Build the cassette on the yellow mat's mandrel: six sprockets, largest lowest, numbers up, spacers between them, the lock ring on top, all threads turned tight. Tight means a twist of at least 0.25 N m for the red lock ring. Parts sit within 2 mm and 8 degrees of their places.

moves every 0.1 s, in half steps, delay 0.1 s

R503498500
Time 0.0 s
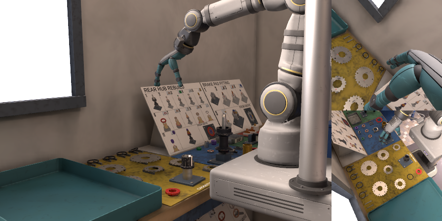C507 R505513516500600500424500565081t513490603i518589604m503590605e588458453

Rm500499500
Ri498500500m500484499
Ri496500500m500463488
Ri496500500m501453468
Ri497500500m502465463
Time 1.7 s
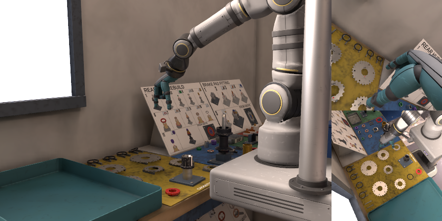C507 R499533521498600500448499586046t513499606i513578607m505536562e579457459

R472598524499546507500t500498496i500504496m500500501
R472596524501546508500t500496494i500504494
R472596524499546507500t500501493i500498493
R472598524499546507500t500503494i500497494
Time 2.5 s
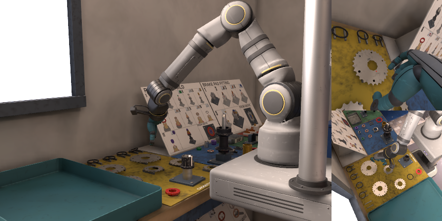C507 R489567529491600501500499600034t513507593i513571594m505537562e555467487

R461568535498540506500t500509499i501491498m500500498
R462550533499532504500t500502499i500497499m500500499
R474528525499522504500t501506498i501494498m500500498
Rt500496499i500504499m500500501
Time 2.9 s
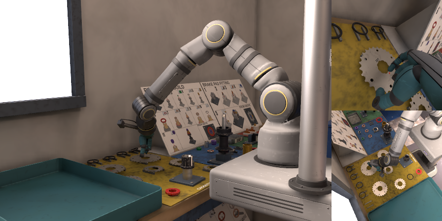C507 R482579535489599501523501597026t513513591i513565592m505537561e543479495

R496502505
hold
R500498500500500500500
hold
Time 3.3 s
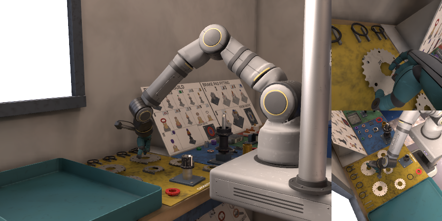C507 R481580536488599502526502596031t513510591i513569591m505537562e541482496

hold
R501510498
R501520498
R501526498
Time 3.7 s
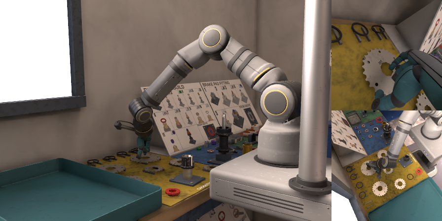C507 R481580536488599502526502596031t513509591i513569591m505537562e541482496

R503524500
R503514500
hold
hold
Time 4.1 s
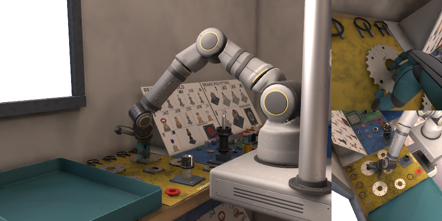C507 R481584536488599502526502596031t513509591i513569591m505537562e539485497

Rt500502500i500497500
Rt500505500i500495500
Rt501505500
Rt501505500i501495500
Ri500499500
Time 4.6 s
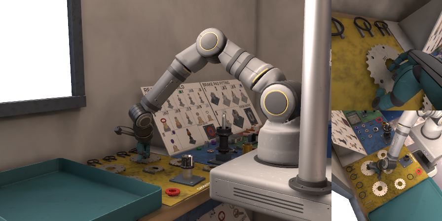C507 R481584536488599502526502596025t513513591i513565591m505537562e539485497

Ri500501500
Rt500498500i500499500
Rt500500499i501496499m500500499
Rt500501499i501495499m500500498
Rt500502499i501495499m500500497
R501496498t500503500m500500497
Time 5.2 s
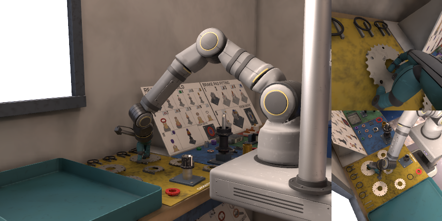C507 R481584536488599502526502596022t513515590i514563591m505537561e539485497

R501494498i500496500m500500497
R501490498
R503486500t500505499i500495499m500500498
R503480500t501506498i501494498m500500498
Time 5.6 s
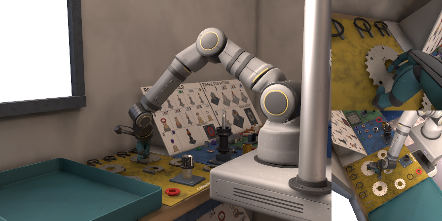C507 R481584536488599502526502596021t513515591i514562592m505537558e540484497

R502478501i501493498m500500498
R502476501m500500498e510492503
Rm500500498
R503490500t500506499
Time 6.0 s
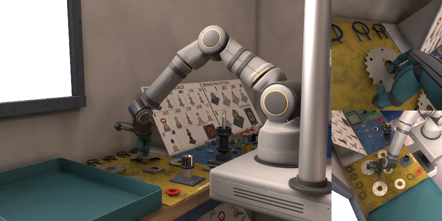C507 R481580536488599501526502596021t514516590i514562592m505537555e541483496

Ri502492497m500501498
hold
Ri501492497
hold
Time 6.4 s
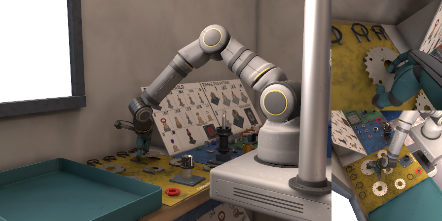C507 R481579536488599501526502596021t514516591i514562592m505538553e542482497

hold
hold
R503496500
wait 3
R515488481502504501500
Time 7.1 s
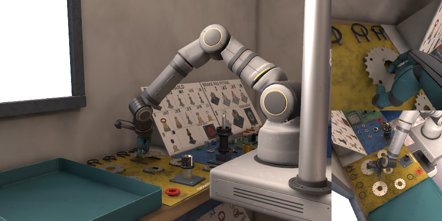C507 R481579536488599501526502596021t514516591i514562592m505538553e542482497

R527476458502508501500
R543460429502512501500
R554450410500514503500
R560444399500516503500
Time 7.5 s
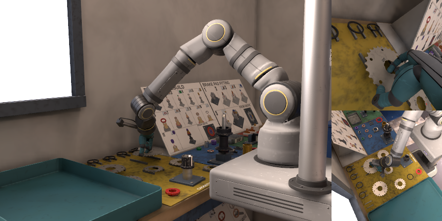C507 R484576531487599503530501595021t514516591i514562592m505538553e544478493

R565442393500518503500
R566442391500520503500
R566444389500520503500
R567456387500520503500
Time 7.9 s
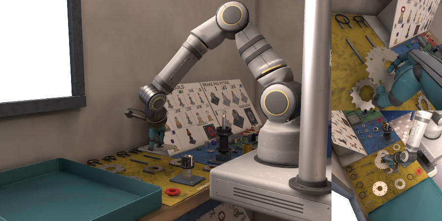C507 R495567513485599504539502592021t514516591i514562592m505538553e552467483

R569470386499518502500t499505499
R569486386499518502500
R565500393499518502500
R553512414499516502500
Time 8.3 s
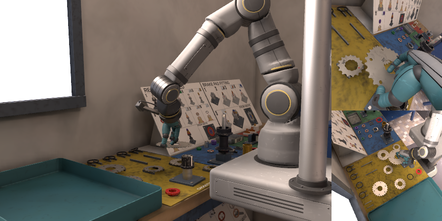C507 R506561494483598506549503587021t514516591i514562592m505538553e561461472

R538520438
R521516465500506500500
R511510483
hold
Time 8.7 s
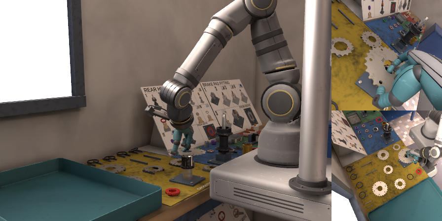C507 R513563482483598507555503584021t513516591i514562592m505538553e561460468

hold
hold
R502504501499502502500
R502508501499504502500e493504512
R502510501499504502500e491504514
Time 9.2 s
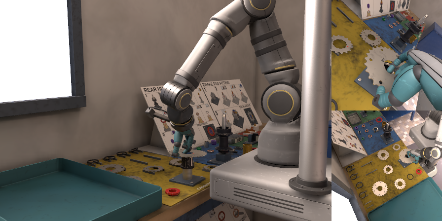C507 R513564482483598507556503583021t513516591i514562592m505538553e561460468

R503506500
R503504500
hold
hold
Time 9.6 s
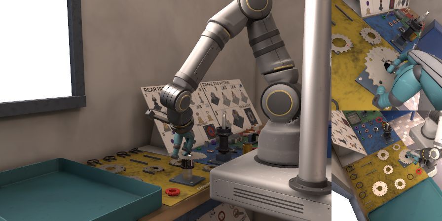C507 R513566482482598507557504582021t513516591i514562592m505538553e559461470

hold
hold
R503496500502500501500t500504499i502493497
hold
R503498500i501493497
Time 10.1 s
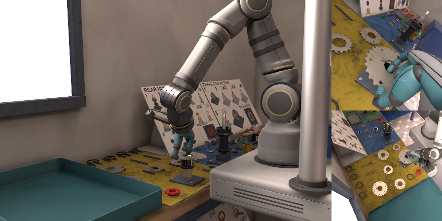C507 R513566482482598507557504582021t513516591i514562592m505538553e559461470

R501500498
R501502498
hold
hold
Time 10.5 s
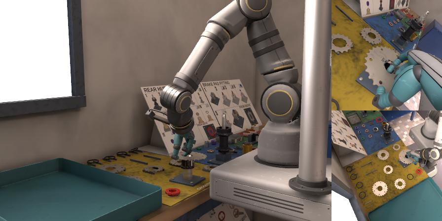C507 R513566482482598508557504582022t513516591i514561592m505538553e559461470

hold
Rt500502500i501497499
Rt501500500i500499500
Rt500499500i500501500
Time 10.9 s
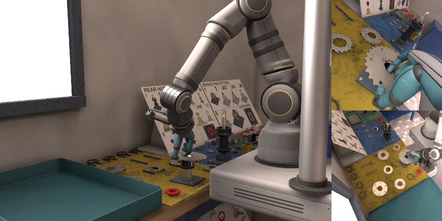C507 R513566482482598508557504582022t513516591i514561592m505538553e559461470

Rt500498500i500502500
Rt499497500i499503500
Rt498495500i499506500m500499502
Rt499495501i499507500m500499506
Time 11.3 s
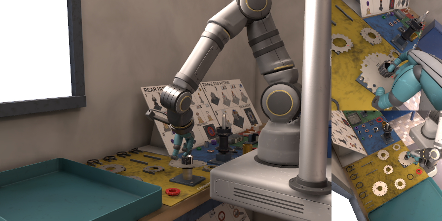C507 R513566482482598508557504582025t513513591i513564592m505538553e559461470

Rt500496500i499507499m500498506
Ri500503500m500500505
Rm500500504
Ri500499500
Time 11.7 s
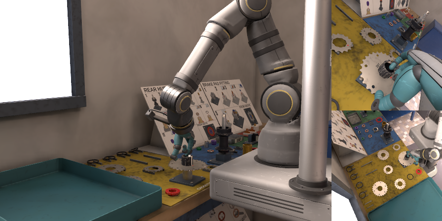C507 R513566482482598508557504582033t513508591i513571592m505536559e559461470

Rm500500502
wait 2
R500484503
R498470512500498500500
R488468539500492500500
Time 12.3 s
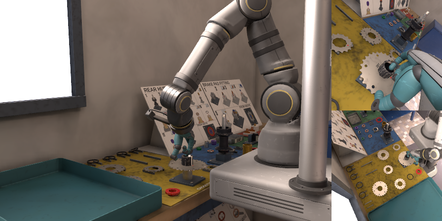C507 R513566482482598508557504582032t513508591i513570592m505536562e559461470

R478476570500486497500t500501500
R467488597501480496500
R461494613503476497500
R456502616503474497500
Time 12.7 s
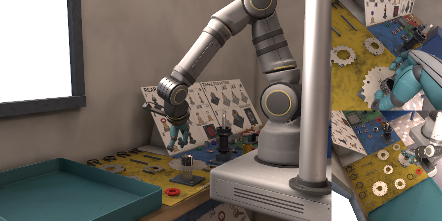C507 R509561491483598506551504586032t513509591i513570592m505536562e562460470

R451506615503474497500
R441514609503474497500
R432520605503474497500
R429524602501476498500e455544567
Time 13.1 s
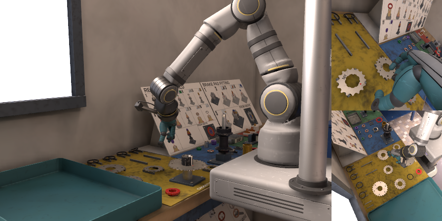C507 R500562511485599504538502593031t513509591i513570592m505536562e558463478

R426526599501476498500e457548568
R426526599501474498500i500499500
R424528598501474498500
R424528598501474498500
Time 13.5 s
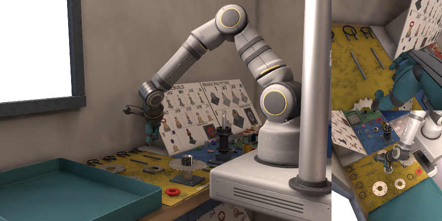C507 R487566528487599502524501597031t513509591i513570592m505536562e550471489

R424528598501474498500
R424528598501474498500t500502500i500498499
R424528598503474500500t500500499i500500499
R426530592503474500500t500502499i500498499
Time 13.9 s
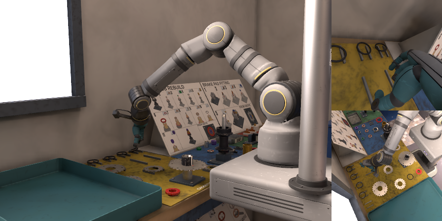C507 R474571545489599500509501600030t513510591i513569592m505536562e543482498

R431532586502476501500t500499500i500501500
R445530569500480500500
R461526551500486500500t500499500
R478516526502492501500
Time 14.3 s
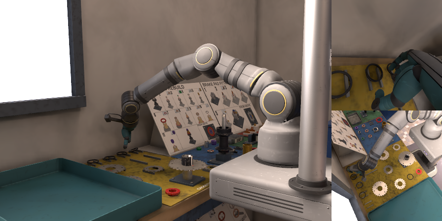C507 R462576560490599499495500600030t513510591i513569591m505536562e537497505

R491508511
hold
hold
hold
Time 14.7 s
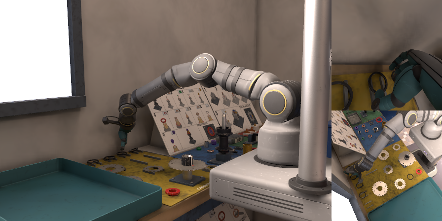C507 R460579563490599499492500600031t513510591i513569591m505536562e535503506

R500510500
R498522499e498522506
R498528499
R501526498
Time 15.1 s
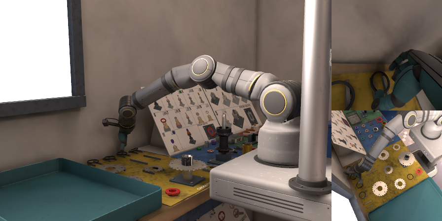C507 R459581563490599499492500600031t513510591i513569591m505536562e535504506

hold
R501508498
R503502500
Rt500502500i500497501
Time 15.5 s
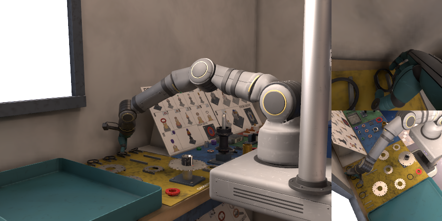C507 R459584563489599499492500600031t513510591i513569591m505536562e535506507

Rt500505500i500495501
Rt500502500i501495500
Rt499500500i501495500
Rt500499500i501495500
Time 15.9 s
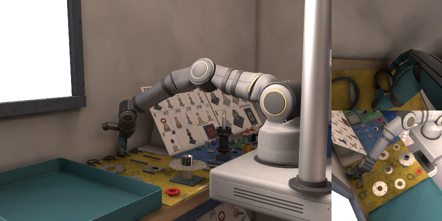C507 R459584563489599499492500600027t513510591i513564592m505536562e535506507

Ri501495500
Rt500505499i500499499
Rt500508499i500498499m500500498
R501496498t500506499m500500497
R502488501t499505499
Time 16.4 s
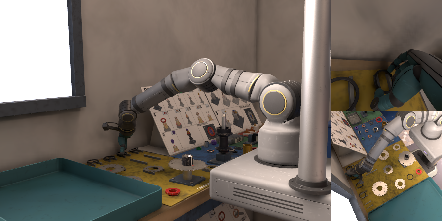C507 R459584563489599499492500600026t514511591i514562592m505536562e535506507

R502480501t499505498i500495498m500500497
R504472501t499506498i501495498
R503470500t500504499m500500497
R501478498t499501499i500497499
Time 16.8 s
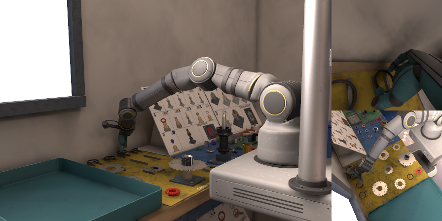C507 R459582563490599499492500600024t514513591i513563592m505536558e535505506

Ri500497499
Rm500501499
Rm500501500
hold
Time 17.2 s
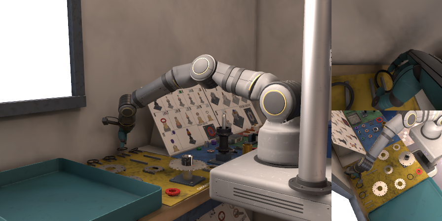C507 R459579563489599499492500600024t513513591i513563592m505537555e536504506

hold
R517492483501486498500
R529486465501470498500
R542480449500458497500
R546480444501454496500i501496499
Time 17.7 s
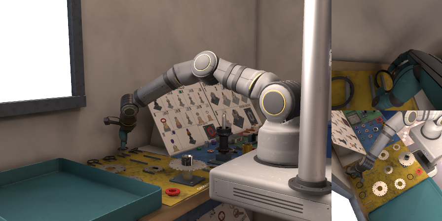C507 R461578561490600499485499599024t513513591i513563592m505537556e538499506

R547482443501454496500t500502500
R547482443500454497500i501495498m500500499
R547482443498454496500t500504499m500500498
R547480443498452496500i500494498e555450493
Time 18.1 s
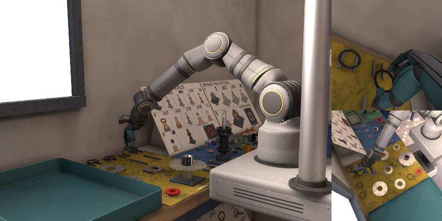C507 R468575551493600498459499591024t513513591i514563592m505537556e547486505

R547480443498452496500t500505499m500500498e558456493
R547480443497452497500i501493498e558460493
R547480443497452497500e556464492
R546480444498454499500e559470497
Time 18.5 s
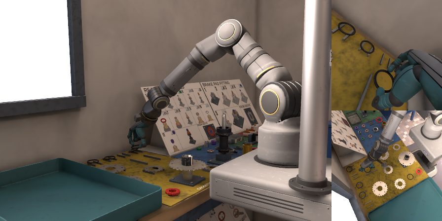C507 R476572542495600496435500576024t513513591i514563591m505537553e556477503

R546482444498454499500
R546482444497454497500
R544482443497452497500
R544482443496452499500
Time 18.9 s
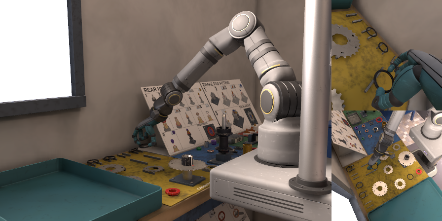C507 R484569532498600494417502556024t513513591i514563591m505537553e566472502

R544480443496452499500
R546480444494452501500
R544478443494452501500
R545478446494452501500
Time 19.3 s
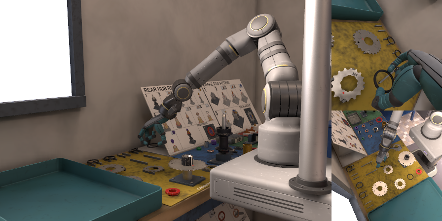C507 R492566522502600492405504531024t513513591i514563591m505537553e581475508

R543478445494452501500e586562534
R545478446494452501500e578566531
R546480444494452501500e569566526
R546484444493454502500
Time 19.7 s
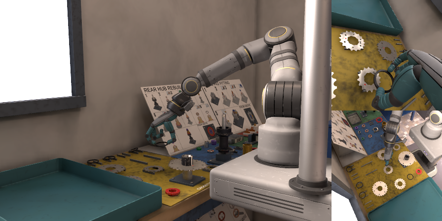C507 R499563513504599490400504503024t513513591i514563591m505537553e596484513

R546490444493454502500
R544494443493454502500
R546498442492452501500
R546500442492452501500
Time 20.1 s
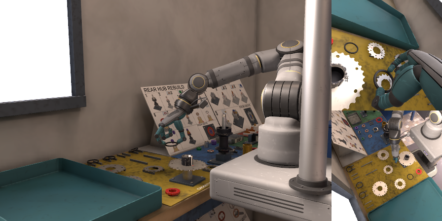C507 R507561503506599489403503476024t513513591i514563591m505537553e605493516

R547502443492452501500
R546506444493454502500
R539514452494458501500
R530520460494464501500t500504498i500495498
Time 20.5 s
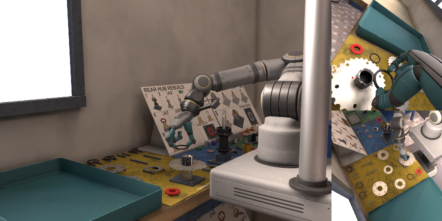C507 R515561493508599487414501450024t513513591i514563591m505537553e610502518

R518516476
R510508488497488500500t500501499i500497499
Rm500500501
Rm500500502
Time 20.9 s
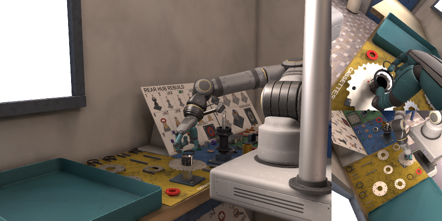C507 R519564488510598486423499437024t513514591i513563591m505537553e610506519

hold
hold
R499504502498500499500
R496510502496500499500e494516508
R496512502
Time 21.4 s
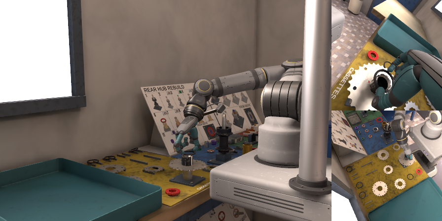C507 R519564488510598485423499436024t513514591i513563591m505537555e610506519

R497510500
R500510500
R501512498
R501516498
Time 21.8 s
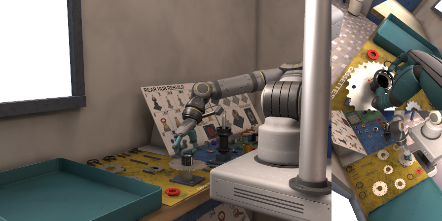C507 R518566489511598483423498436024t513514591i514563591m505537555e609508520

R501518498i500498500m500500501
R501514498i500499500
Rt500499500i500501500m500500499
Rt500498500m500500499
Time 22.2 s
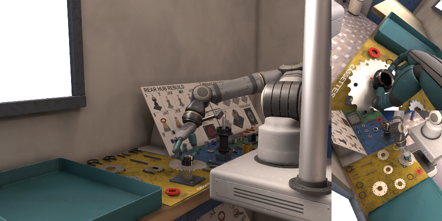C507 R518569489511598483423498436024t513514591i513563592m505537556e608509521

Rt500497500i500502500
Rt499497500i499505500m500499503
Rm500500505
Rt500499500m500500505
